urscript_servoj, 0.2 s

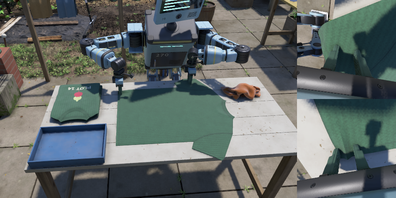R joints 121 80 -91 129 -92 88 -41, 393 -365 815, 0 0 -100, 100 0 0, 31. L joints 125 37 -95 143 87 -87 15, 312 123 817, 1 0 -100, 100 -1 1, 33. Torso joints 307. Base. Camera 1715 -284 1798, -78 6 -63, 8 100 0
servoj([2.1126, 1.3986, -1.5852, 2.2441, -1.6141, 1.5335, -0.7219]) # right
rq_move(184) # right
servoj([2.1732, 0.6388, -1.6500, 2.4899, 1.5103, -1.5188, 0.2696]) # left
rq_move(177) # left
set_torso([0.307])
set_base([0.000, 0.000, 0.0000])

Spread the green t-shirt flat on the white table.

servoj([2.1102, 1.3936, -1.5855, 2.2363, -1.6153, 1.5323, -0.7248]) # right
rq_move(190) # right
servoj([2.1728, 0.6399, -1.6489, 2.4820, 1.5111, -1.5185, 0.2605]) # left
rq_move(186) # left
set_base([0.000, 0.000, -0.0001])
